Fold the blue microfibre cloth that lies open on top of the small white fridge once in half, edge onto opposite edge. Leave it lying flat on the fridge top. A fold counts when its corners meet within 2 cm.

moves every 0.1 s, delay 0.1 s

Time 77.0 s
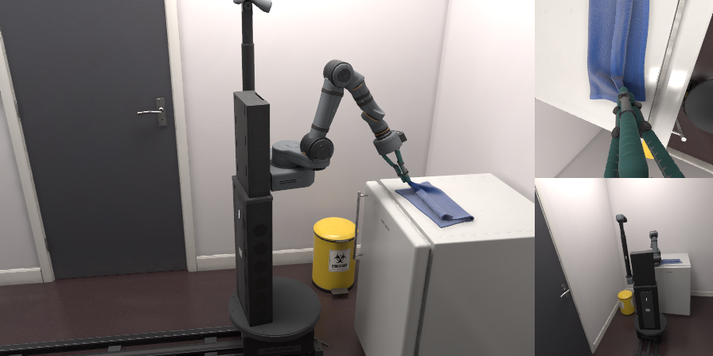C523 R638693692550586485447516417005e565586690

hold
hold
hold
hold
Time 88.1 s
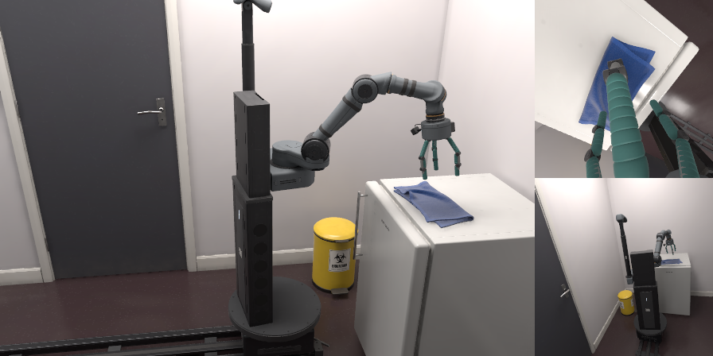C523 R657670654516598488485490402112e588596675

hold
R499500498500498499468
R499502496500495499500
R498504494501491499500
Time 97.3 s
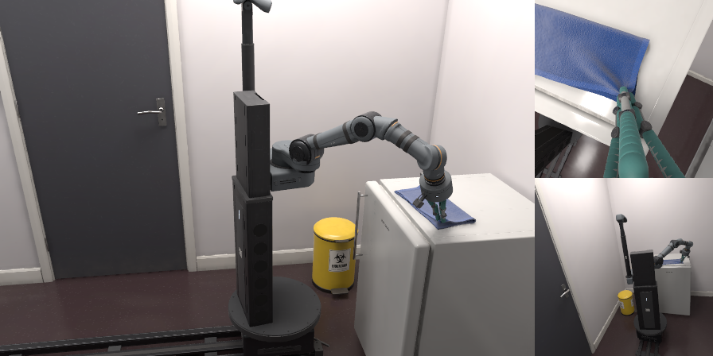C523 R652700622534588533592476469007e584620635

R500505499
R500501500
R500499500
R500498500
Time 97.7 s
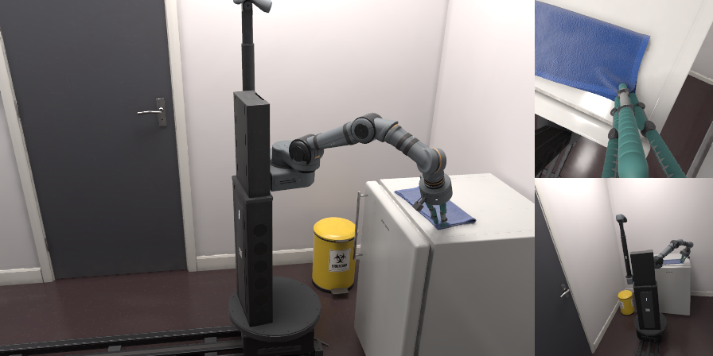C523 R652701622534588533592476469027e584620635

R500496500
R500496501
hold
R500499500
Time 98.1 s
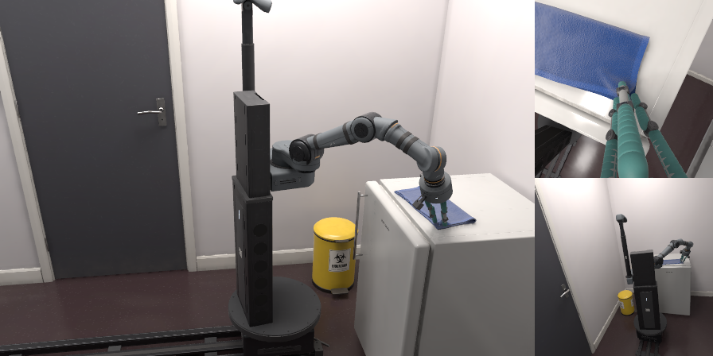C523 R652699622534588533592476469028e584620635

hold
hold
R501495501499500501500
R501488502499502503540
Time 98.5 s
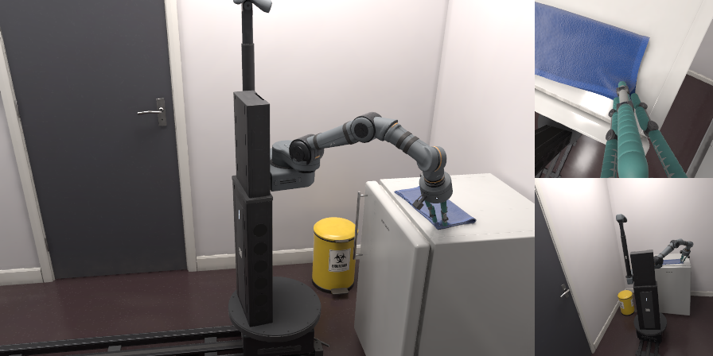C523 R652699622533589532592477469028e584620636

R500476504497504506540
R500467507496506508540
R501460515494507510540
R501458523494508511540
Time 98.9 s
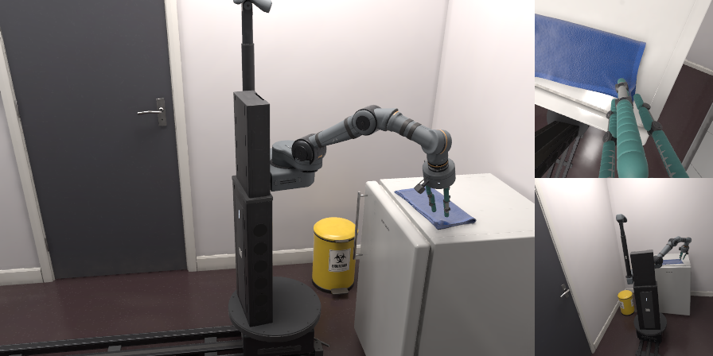C523 R652686625526593525591485463049e587613643

R501461532493508511540
R500466537493509511540e510483535
R500472541493509511540
R499478541493508510540
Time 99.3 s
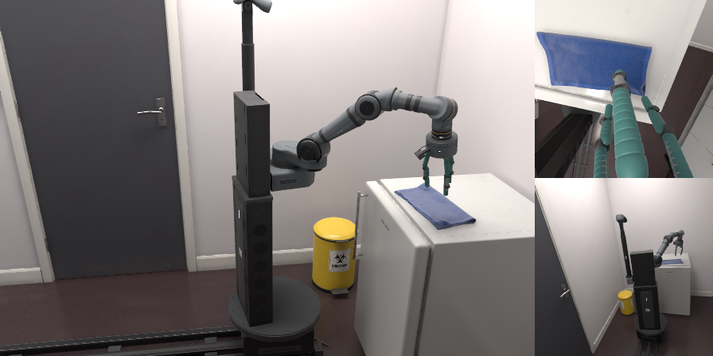C523 R652670640514598512587494452085e591605658

R500484540493507509540
R500488536494506508535
R500492529495505506500
R500495522497504505500
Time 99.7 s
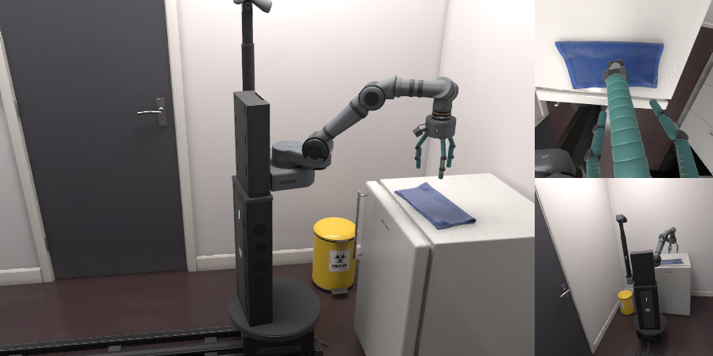C523 R653665655504600502583498444120e595601671

R499498515498503504500
R500499509
hold
R500500501500500500500
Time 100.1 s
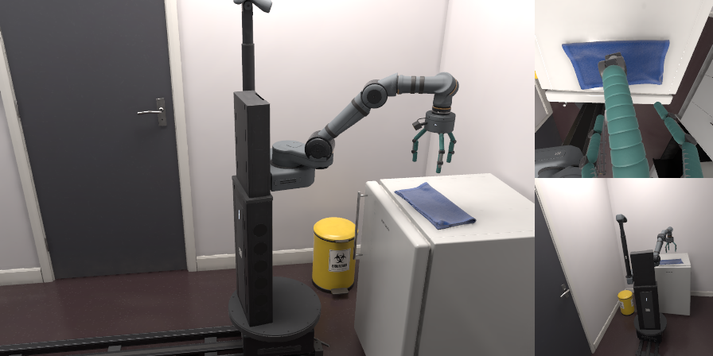C523 R653664660500600500581500442128e597601675

R500500500
hold
R500500500500500500460
R499501498499502500460
R499503496499505500460
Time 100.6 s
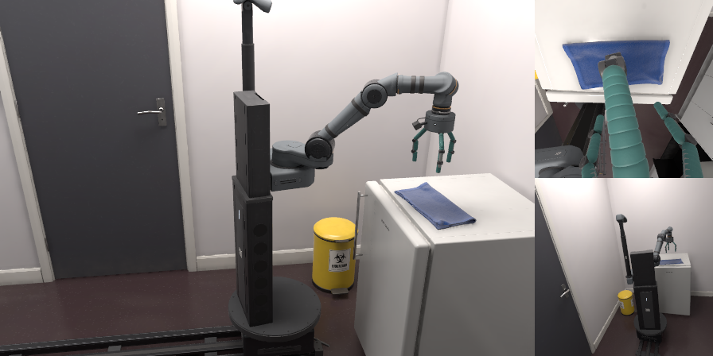C523 R652664660500600499580500441124e597601675

R499505493498509499460
R500508489496513498460
R499509487496516497460
R498510486496517497460
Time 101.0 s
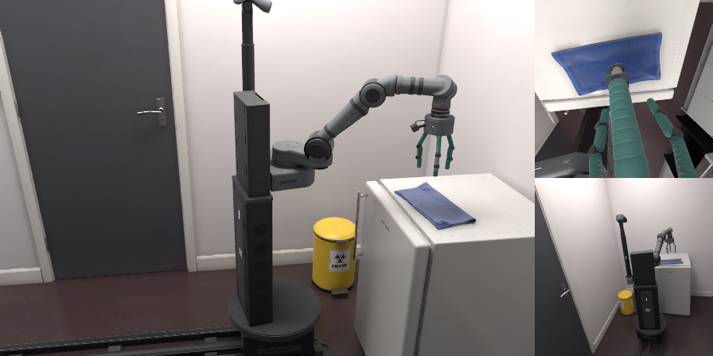C523 R652667655502600495568495427091e594600674

R498511485495518496460
R499511485495518496460e491499495
R499510486496518496460
R499511485496518495460
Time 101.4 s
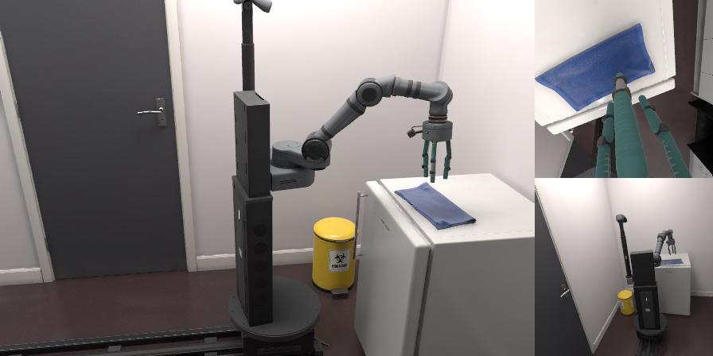C523 R651672649504599487546486412055e591599672

R499512486496518495468
R499512487496518495500
R499512486496518494500
R498512486496518493500
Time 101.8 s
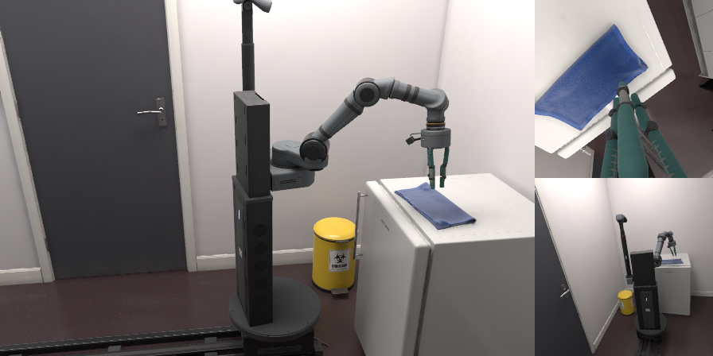C523 R651677643507598479519478404023e589598671

R498513487497518493500
R499513488497518493500
R499514488497518493500
R499514488497517493500
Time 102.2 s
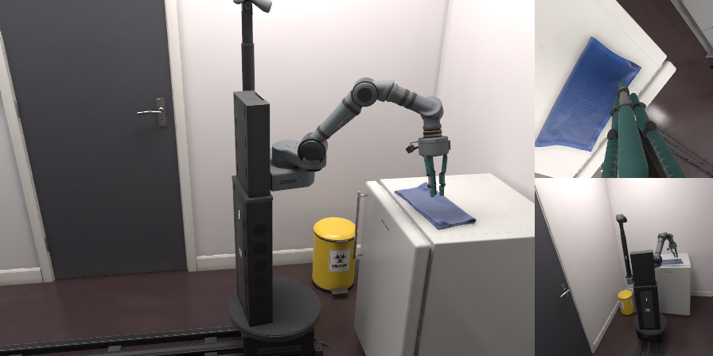C523 R650683637511595472490473404023e587598671

R499515489497517493500
R499515490497518492500
R499516492497517491500
R499516492497517491500
